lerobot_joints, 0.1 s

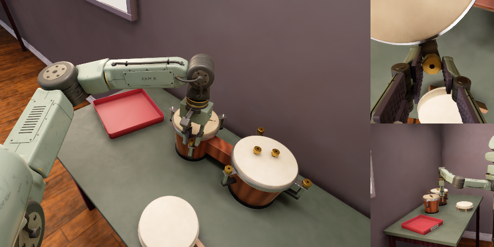R joints -14 99 79 101 -102 -99 -69, 619 -303 177, 0 0 -100, -34 -94 0, 24. Torso joints 616. Base. Camera 122 -303 697, 74 4 -68, 12 -99 7
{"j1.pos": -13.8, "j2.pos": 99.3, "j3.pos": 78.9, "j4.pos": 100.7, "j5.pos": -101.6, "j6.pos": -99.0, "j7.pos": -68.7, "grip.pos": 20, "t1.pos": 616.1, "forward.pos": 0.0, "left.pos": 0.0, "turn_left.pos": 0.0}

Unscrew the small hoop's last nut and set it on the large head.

{"j1.pos": -14.2, "j2.pos": 101.4, "j3.pos": 80.7, "j4.pos": 100.8, "j5.pos": -103.3, "j6.pos": -96.7, "j7.pos": -96.9, "grip.pos": 16, "t1.pos": 616.6, "forward.pos": -0.1, "left.pos": 0.1, "turn_left.pos": 0.0}
